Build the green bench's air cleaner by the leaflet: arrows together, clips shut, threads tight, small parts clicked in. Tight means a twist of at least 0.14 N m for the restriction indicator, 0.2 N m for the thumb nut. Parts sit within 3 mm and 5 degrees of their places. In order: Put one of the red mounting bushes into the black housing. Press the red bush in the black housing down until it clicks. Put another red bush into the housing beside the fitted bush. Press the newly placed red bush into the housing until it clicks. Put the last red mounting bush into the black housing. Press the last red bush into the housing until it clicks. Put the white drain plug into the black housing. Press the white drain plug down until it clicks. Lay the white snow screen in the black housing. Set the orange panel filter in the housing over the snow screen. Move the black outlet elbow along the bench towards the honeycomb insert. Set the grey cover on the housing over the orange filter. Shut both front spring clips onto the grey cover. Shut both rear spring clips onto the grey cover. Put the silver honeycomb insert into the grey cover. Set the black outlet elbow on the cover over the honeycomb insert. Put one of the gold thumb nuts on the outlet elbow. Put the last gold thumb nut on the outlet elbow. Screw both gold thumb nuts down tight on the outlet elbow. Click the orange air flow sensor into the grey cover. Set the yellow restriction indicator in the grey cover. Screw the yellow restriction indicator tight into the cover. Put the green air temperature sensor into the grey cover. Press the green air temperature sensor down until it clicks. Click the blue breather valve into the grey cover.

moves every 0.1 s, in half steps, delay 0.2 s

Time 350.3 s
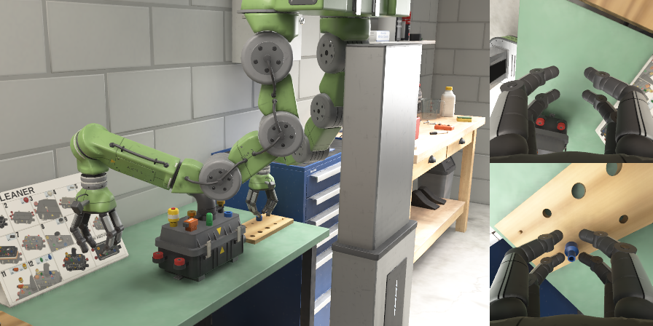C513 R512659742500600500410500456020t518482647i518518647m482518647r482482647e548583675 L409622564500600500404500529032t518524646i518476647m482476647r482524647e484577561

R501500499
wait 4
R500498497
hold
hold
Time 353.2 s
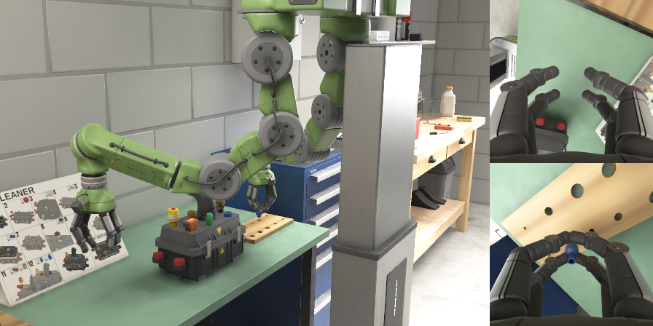C513 R512654742500600500410500456000t518494642i518503641m482510645r482490646e548583674 L409622564500600500404500529032t518524646i518476647m482476647r482524647e484577561

Rt501518488i500474482m500461472r500539472
Rt501512492i500482488m500468480r500532480
Rt500506496i500490494m500476487r500525487
Rt500499500i500499500m500484493r500516493
Rt500493503i500509504m500494498r500506498
Rt500491503i500512505m500497499r500503499
Rt500497501i500505502m500491496r500509496
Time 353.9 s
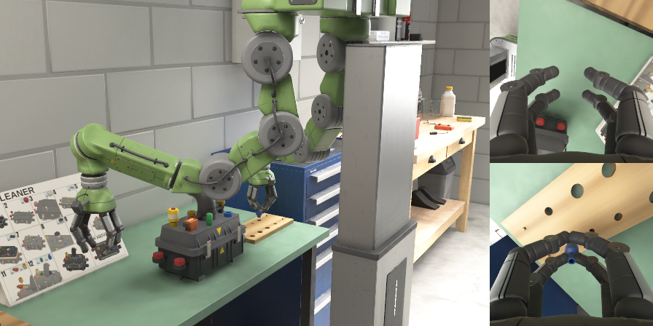C513 R512654742500600500410500456000t518491642i518504641m482511646r482489646e548583674 L409622564500600500404500529032t518524646i518476647m482476647r482524647e484577561

Rt500518490i500476485m500467480r500533480
Rt500535476i500456462m500451458r500549458
Rt500534474i500457458m500448449r500552449
Rt500527480i500465469m500451456r500549456
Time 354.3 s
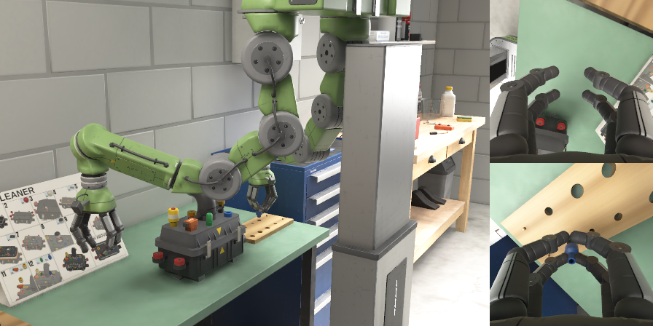C513 R512654742500600500410500456000t518493641i518503640m482510646r482489646e548583674 L409622564500600500404500529032t518524646i518476647m482476647r482524647e484577561

Rt500521485i500471478m500456465r500544465
Rt500515490i500478485m500462474r500538474
Rt500509494i500485491m500469481r500531481
Rt500503498i500493497m500477488r500523488
Rt500497501i500503502m500486494r500514494
Rt500491504i500512506m500496499r500504499
Rt500491504i500513506m500497499r500503499
R500496497t500505498i500493497m500481491r500520491
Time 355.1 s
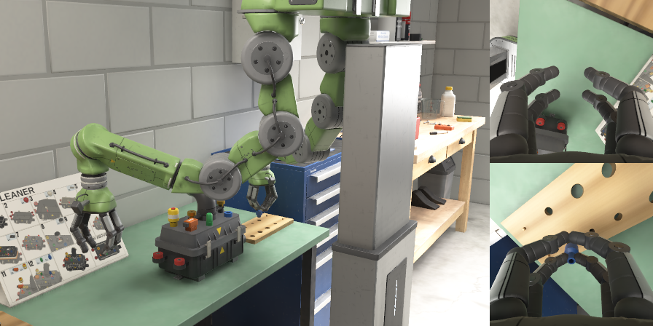C513 R512654742500600500410500456000t518490641i518505641m482511646r482489646e548583674 L409622564500600500404500529032t518524646i518476647m482476647r482524647e484577561

R489484486500498500500t500527484i500465475m500460471r500541471
R474470469500496500500t500539471i500452453m500448449r500553448
R457454446500492500500t500529478i500463465m500450453r500550452
R449442424500488500500t500522484i500470475m500455463r500546462
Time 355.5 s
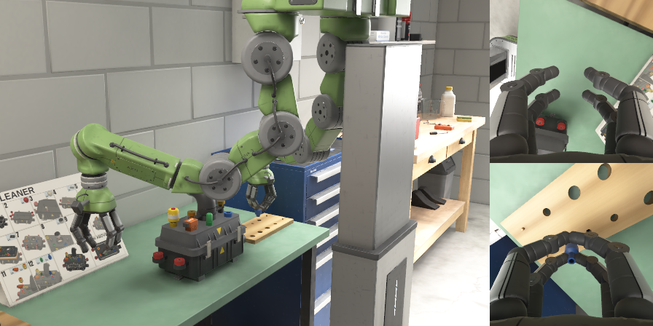C513 R511652740500600500410500456000t518493640i518503639m482510645r482490646e548583673 L409622564500600500404500529032t518524646i518476647m482476647r482524647e484577561

R446434407500482500500t500516489i500476484m500460472r500540472
R449432398500480500500t500511493i500484490m500467479r500533479
R454432393497478500500t500505497i500492496m500475486r500525486
R460432390497478500500t500498500i500501500m500483492r500517492
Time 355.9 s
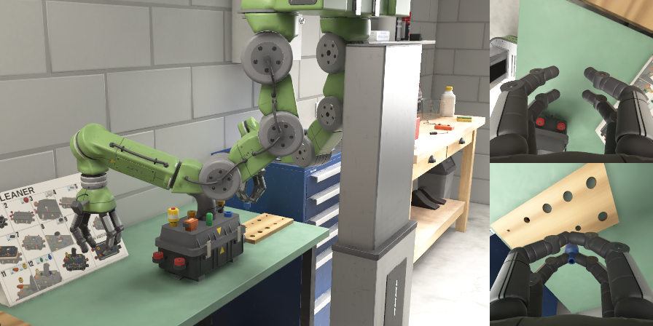C513 R500640724500600501415501447000t518493640i518503639m482510645r482490645e548584664 L409622564500600500404500529032t518524646i518476647m482476647r482524647e484577561

R466434387497476500500t500492503i500509505m500493497r500507497
R468436384497476500500t500490504i500513506m500497499r500503499
R474438381497476500500t500501501i500499501m500486494r500514494
R480438381497476500500t500523488i500471481m500463476r500537476
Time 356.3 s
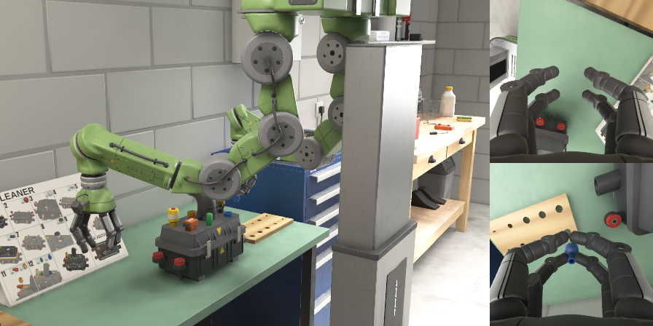C513 R492626701500600501425501434004t518488642i518508642m482511646r482489646e550583655 L409622564500600500404500529032t518524646i518476647m482476647r482524647e484577561

R487440380497478500500t500537474i500453458m500449454r500551454
R491442381499480499500t500531475i500461460m500448449r500552449
R498446388499482499500t500525481i500467470m500452458r500548458
R502454401497486500500t500519486i500473479m500457467r500543467
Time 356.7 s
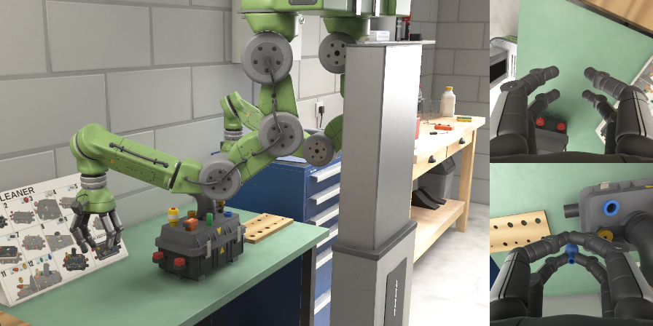C513 R488614677500600501436500423000t518494640i518503639m482510645r482490645e553578647 L408622564500600500404500529032t518524646i518476647m482476647r482524647e484577561

R505466426497492500500t500513491i500480486m500464475r500536475
R507478450497494500500t500507496i500488493m500471483r500529483
R506488475t500501499i500496498m500479489r500521489
R503496492t500495502i500505503m500488495r500512495
